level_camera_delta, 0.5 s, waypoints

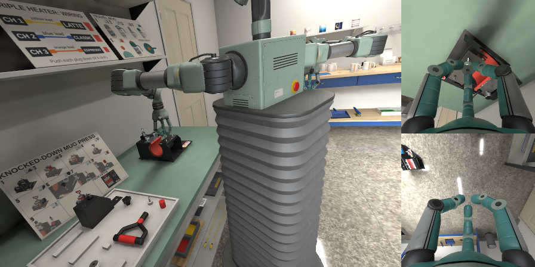R 628 277 1158, 0 100 0, -57 0 82, 14, tips 0 -15 147, 13 8 146, -13 7 146. L -267 376 1005, 0 100 0, -73 0 -68, 18, tips 0 17 146, 16 -9 146, -14 -8 145. Base. Camera 1372, -6 38 92, 99 15 0

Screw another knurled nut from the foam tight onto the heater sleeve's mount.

R500500501500500500501t500500500i500501500m500501500 L499510504500500500485t501489495i484511490m515508492 B500500500
